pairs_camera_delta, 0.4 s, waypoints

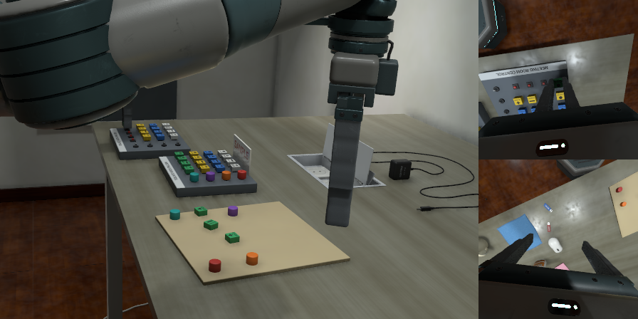R 120 39 719, -5 95 31, 21 -29 93, 128. L -342 -111 1866, -5 95 31, -31 -31 90, 21. Base. Camera 534, 5 -95 -31

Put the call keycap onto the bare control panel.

R: position x=+0 y=+0 z=+0 | L: position x=-1 y=+4 z=+1 rotation rx=+0.3 ry=+0.6 rz=-0.2 grip=+10 | base forward=+0 left=+0 turn_left=+0.0
